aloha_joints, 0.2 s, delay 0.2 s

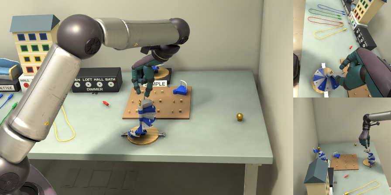R joints 8 42 20 66 21 86 -93, 550 120 963, -19 -8 -98, -19 98 -4, 10, tips 15 29 124, 15 64 126, 7 44 71, -10 41 64, -22 40 58. Torso joints 589. Base. Camera -50 -759 1549, 50 71 -50, 79 -61 -8
[0.143, 0.732, 0.343, 1.154, 0.367, 1.507, -1.616, 0.11, 0.015, 0.029, 0.124, 0.015, 0.064, 0.126, 0.007, 0.044, 0.071, -0.010, 0.041, 0.064, -0.022, 0.040, 0.058, 0.589, 0.000, 0.000, 0.000]

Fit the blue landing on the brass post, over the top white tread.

[0.091, 0.841, 0.323, 0.975, 0.443, 1.360, -1.520, 0.15, 0.015, 0.026, 0.124, 0.015, 0.067, 0.126, 0.007, 0.044, 0.073, -0.010, 0.040, 0.066, -0.021, 0.039, 0.059, 0.589, 0.000, 0.000, 0.000]
